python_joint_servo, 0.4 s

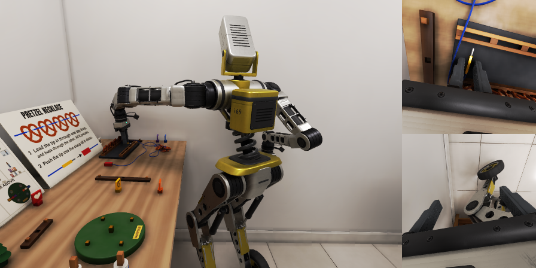R joints -58 0 19 135 15 -80 94, 80 -302 660, 0 -2 -100, -96 30 0, 110. L joints 85 45 -104 54 105 -78 61, 534 376 807, -8 -11 -99, -81 58 0, 18. Torso joints 361. Base. Camera -709 678 1208, 80 -53 -27, -54 -84 4
right.servo_j([-1.004, 0.004, 0.329, 2.363, 0.267, -1.392, 1.644])
right.gripper.move(0.110)
left.servo_j([1.482, 0.783, -1.807, 0.935, 1.826, -1.361, 1.061])
left.gripper.move(0.018)
torso.move(0.361)
base.move(0.000, 0.000, 0.000)

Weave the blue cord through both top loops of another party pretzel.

right.servo_j([-1.004, 0.005, 0.329, 2.362, 0.267, -1.392, 1.645])
left.servo_j([1.524, 0.821, -1.872, 1.061, 1.716, -1.260, 1.172])
